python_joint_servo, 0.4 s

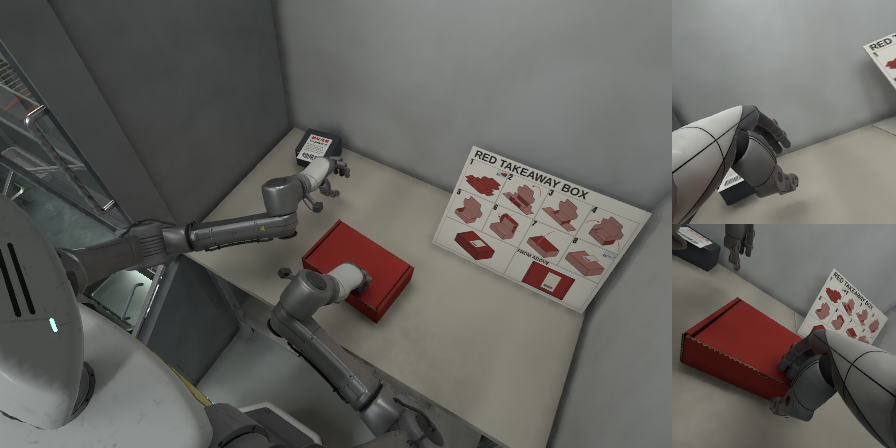R joints 27 23 -65 118 -9 -103 85, 513 -63 886, 9 -1 -100, 96 -25 9, 39, tips 14 23 134, 25 80 136, 6 76 135, -11 79 131. L joints 33 26 -46 89 -14 -49 80, 764 106 942, 48 -23 -85, -88 -13 -47, 40, tips 14 -22 134, 25 -79 135, 6 -79 135, -12 -80 131. Torso joints 810. Base. Camera 119 -300 1827, 48 32 -82, 53 -85 -2
right.servo_j([0.469, 0.404, -1.129, 2.058, -0.152, -1.801, 1.475])
right.gripper.move(0.039)
right.move_thumb(0.014, 0.023, 0.134)
right.move_index(0.025, 0.080, 0.136)
right.move_middle(0.006, 0.076, 0.135)
right.move_ring(-0.011, 0.079, 0.131)
left.servo_j([0.574, 0.453, -0.802, 1.547, -0.248, -0.849, 1.398])
left.gripper.move(0.040)
left.move_thumb(0.014, -0.022, 0.134)
left.move_index(0.025, -0.079, 0.135)
left.move_middle(0.006, -0.079, 0.135)
left.move_ring(-0.012, -0.080, 0.131)
torso.move(0.810)
base.move(0.000, 0.000, 0.000)

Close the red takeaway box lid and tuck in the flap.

right.servo_j([0.469, 0.404, -1.129, 2.056, -0.151, -1.800, 1.475])
right.move_index(0.024, 0.078, 0.136)
right.move_middle(0.007, 0.079, 0.135)
right.move_ring(-0.011, 0.080, 0.131)
left.servo_j([0.557, 0.451, -0.789, 1.534, -0.306, -0.827, 1.411])
left.gripper.move(0.041)
